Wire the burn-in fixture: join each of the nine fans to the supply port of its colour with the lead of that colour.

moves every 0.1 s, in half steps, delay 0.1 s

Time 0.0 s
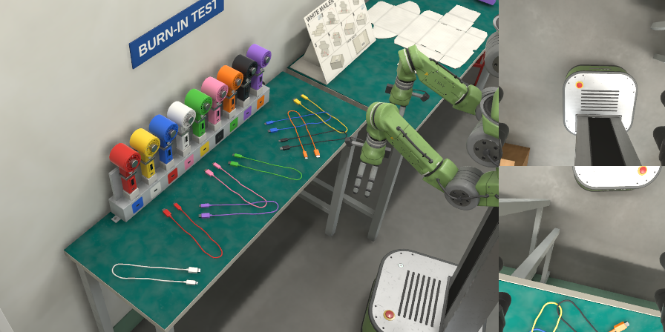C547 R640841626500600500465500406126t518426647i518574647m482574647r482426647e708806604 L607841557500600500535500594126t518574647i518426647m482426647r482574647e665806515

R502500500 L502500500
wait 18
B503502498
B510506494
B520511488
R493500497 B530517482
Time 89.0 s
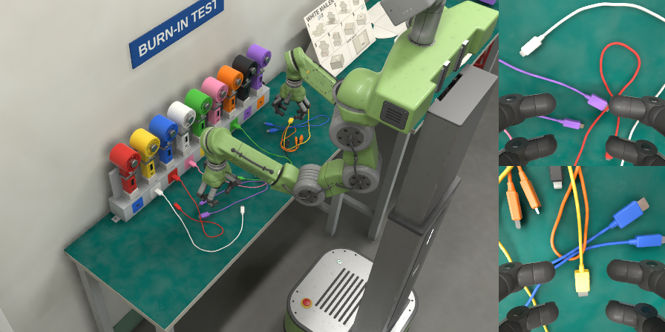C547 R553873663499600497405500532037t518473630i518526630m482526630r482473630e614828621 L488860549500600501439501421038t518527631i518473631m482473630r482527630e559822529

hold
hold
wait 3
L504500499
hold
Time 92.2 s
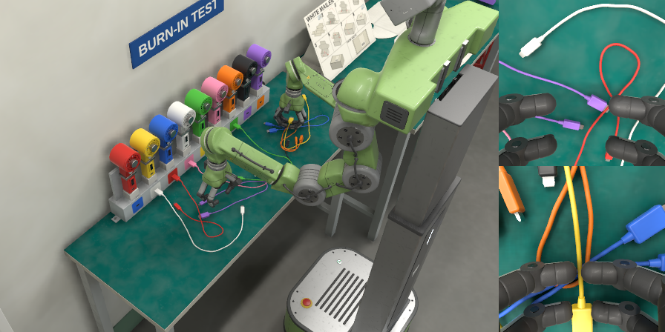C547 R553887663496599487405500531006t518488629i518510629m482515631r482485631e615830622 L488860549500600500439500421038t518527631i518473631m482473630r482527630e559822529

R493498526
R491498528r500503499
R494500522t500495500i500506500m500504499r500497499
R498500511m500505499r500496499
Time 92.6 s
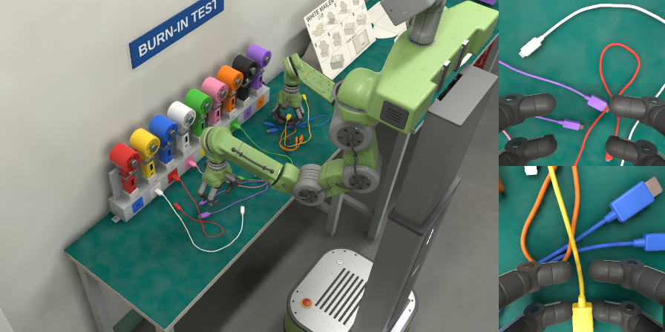C547 R551887668496599486405500531011t518486630i518513631m482515632r482485632e611828626 L488860549500600500439500421038t518527631i518473631m482473630r482527630e559822529

Rm500505499r500495499
R502498500m500502500r500497500
Rr500499500
hold
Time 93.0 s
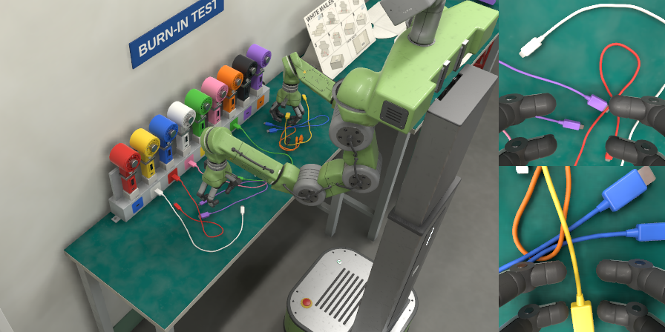C547 R550887670496599487405500531021t518482630i518519631m482520631r482481631e611828627 L488860549500600500439500421038t518527631i518473631m482473630r482527630e559822529

R502500498508500498500
R502504498519500494500
R502506498521500494500t500501500i500498499m500498499r500502499
R502506498t500504499i500495498m500495498r500506498
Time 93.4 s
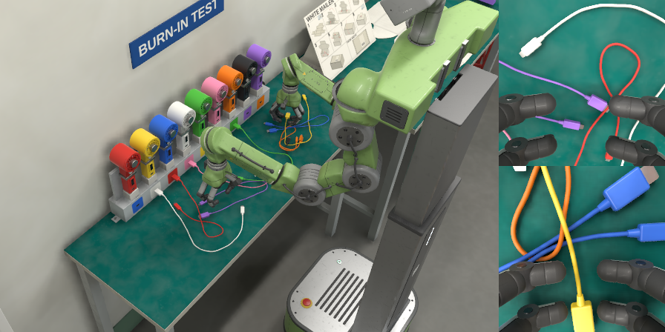C547 R550888670498600495405500530022t518481630i518519631m482520631r482480631e611829624 L488860549500600500439500421038t518527631i518473631m482473630r482527630e559822529

Rt500506498i500491496m500491496r500509496
R500504500t500507497i500489495m500489495r500511495
R500502500500500500500t500498501i500503502m500502502r500497502
Rm500504503r500496503
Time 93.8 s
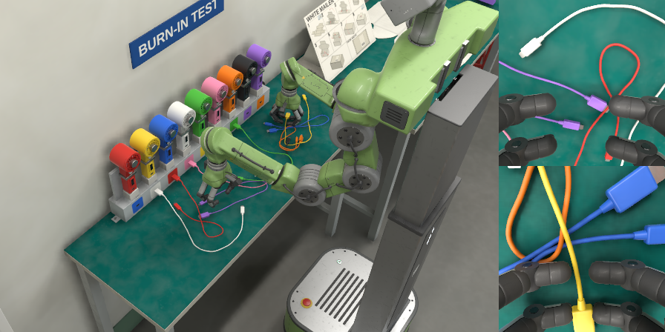C547 R550888670499600498405500530009t518486629i518511627m482515628r482486628e611829624 L488860549500600500439500421038t518527631i518473631m482473630r482527630e559822529

R502500500t500501503i500499504m500503503r500497503
Rt500504501i500497501m500502501r500499501
Rt500506500i500495500m500501501r500499501
Rt500505500i500495500
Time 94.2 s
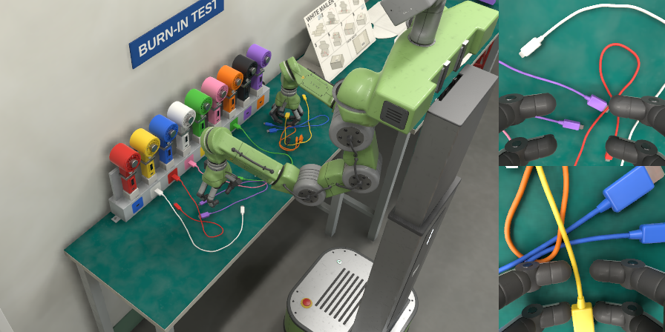C547 R550888670499600498405500530009t518487631i518512631m482516630r482484630e611829624 L488860549500600500439500421038t518527631i518473631m482473630r482527630e559822529

Ri500495500
Rt500503500i500495500
Rt500503500i500495500
Rt500503500i500495500
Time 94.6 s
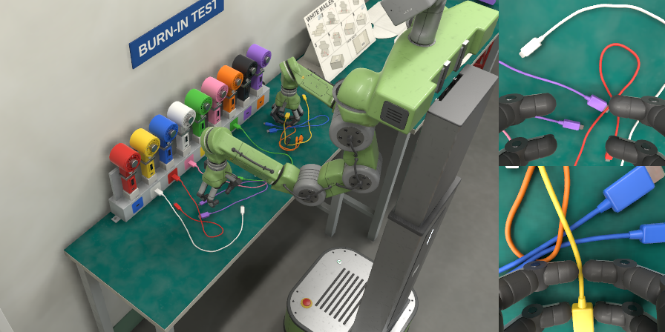C547 R550888670499600498405500530001t518491631i518508631m482516630r482484630e611829624 L488860549500600500439500421038t518527631i518473631m482473630r482527630e559822529

Rt500504500i500495500
Ri500494499
Rt500500499i500494499
Rt500502497i500494496m500496498r500504498
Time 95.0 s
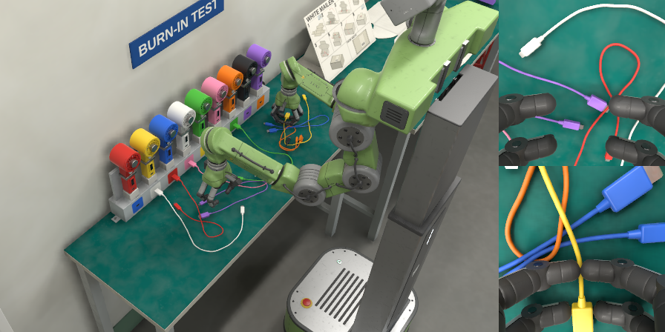C547 R550888670499600498405499530000t518492632i518507632m482517631r482483630e611829624 L488860549500600500439500421038t518527631i518473631m482473630r482527630e559822529

Rt500505496i500490494m500491496r500509496
Rt500508495i500488492m500488494r500512494
hold
R504504499
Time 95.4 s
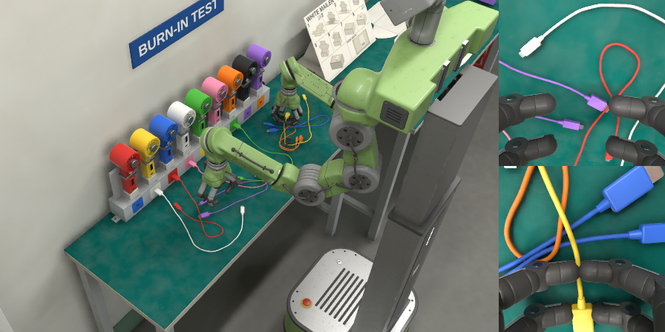C547 R550888670499600498405500530000t518493630i518504630m482514629r482486629e611829624 L488860549500600500439500421038t518527631i518473631m482473630r482527630e559822529

hold
hold
R504496497
R504486497
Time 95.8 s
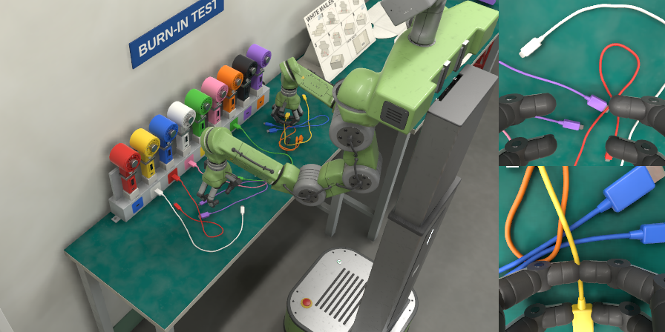C547 R550888670499600498405500530000t518493630i518504630m482514629r482486629e611829624 L488860549500600500439500421038t518527631i518473631m482473630r482527630e559822529

R504466497
R506446497504500499500
R509424492517502495500
R508406486535502489500
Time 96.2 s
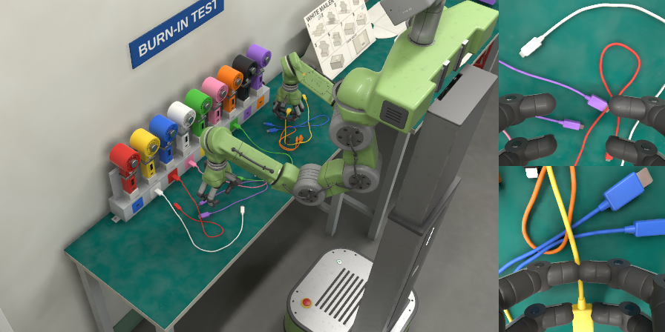C547 R551880670500600501405499531000t518493630i518504630m482514629r482486629e612829623 L488860549500600500439500421038t518527631i518473631m482473630r482527630e559822529

R509394482549504482500
R510386478557504479500
R512384477561504478500
R514384479561502478500
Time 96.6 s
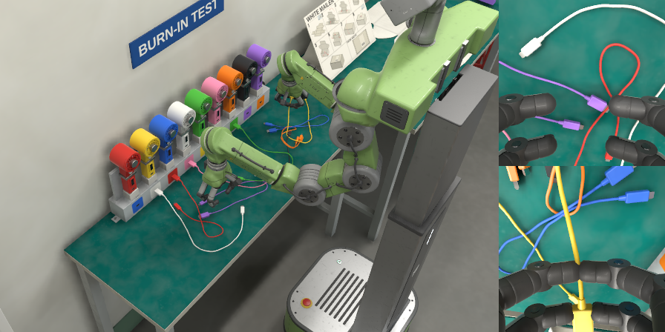C547 R553857667512593536405499533000t518493630i518504630m482514629r482486629e612826616 L488860549500600500439500421038t518527631i518473631m482473630r482527630e559822529

R517384480561502478500
R517382484559502478500
R519382494559502478500
R524382508557500479500
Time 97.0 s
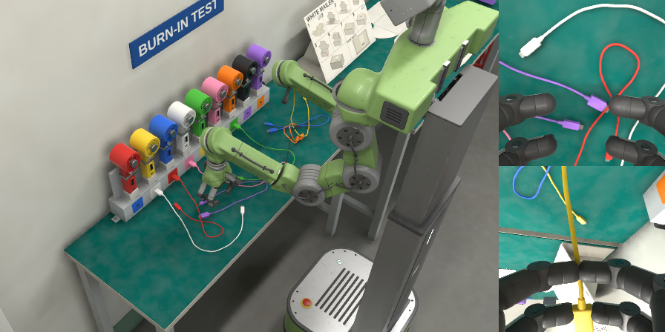C547 R557829664526563574406499533000t518493630i518504630m482514629r482486629e611819607 L488860549500600500439500421038t518527631i518473631m482473630r482527630e559822529

R527382521553500481500e502488489
R529382533548500483500e502490498
R530382541542502484500e499494504
R532382549536502487500e498496509
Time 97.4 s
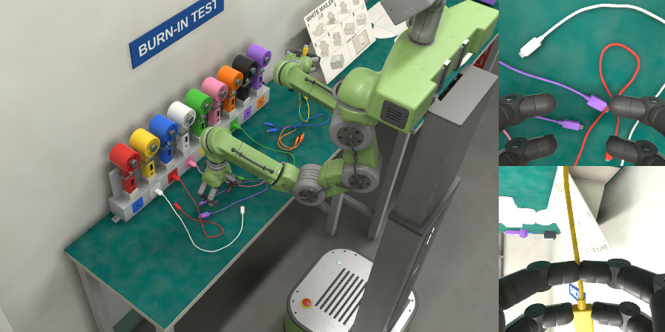C547 R563804671532531590406500533000t518493630i518504630m482514629r482486629e612817606 L488860549500600500439500421038t518527631i518473631m482473630r482527630e559822529

R530382549531500490500e492492512
R530378547525500491500e487484515
R526372540517500495500e477472517
R521372533511500496500
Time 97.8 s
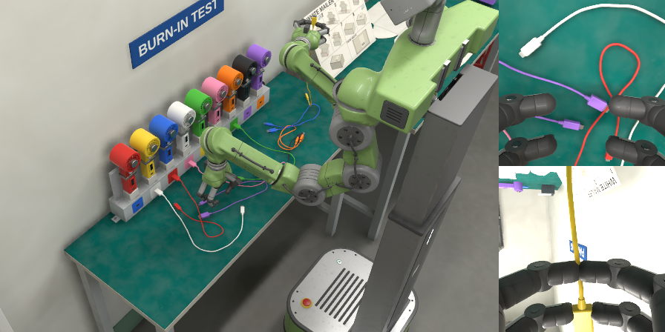C547 R568778681533514593406500534000t518493630i518504630m482514629r482486629e609813609 L488860549500600500439500421038t518527631i518473631m482473630r482527630e559822529

R515368524
R511372516504500499500
R508390509
R505418503
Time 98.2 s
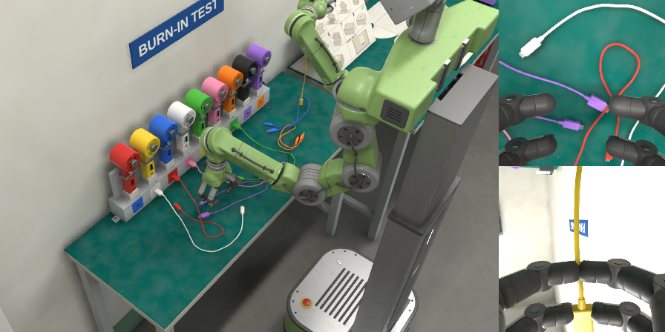C547 R570752685534511593406500534000t518493630i518504630m482514629r482486629e598802613 L488860549500600500439500421038t518527631i518473631m482473630r482527630e559822529

R504454499
hold
hold
hold
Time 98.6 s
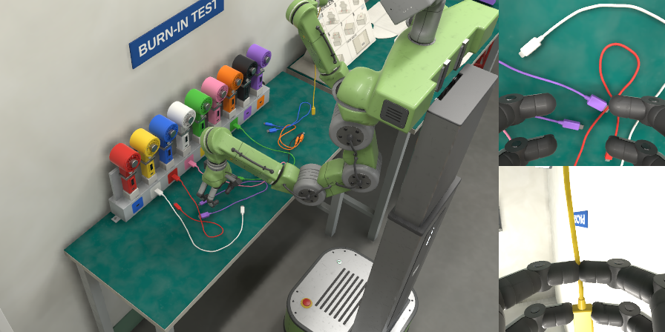C547 R570746684534511594406500534000t518493630i518504630m482514629r482486629e596799613 L488860549500600500439500421038t518527631i518473631m482473630r482527630e559822529

hold
hold
hold
R504500501
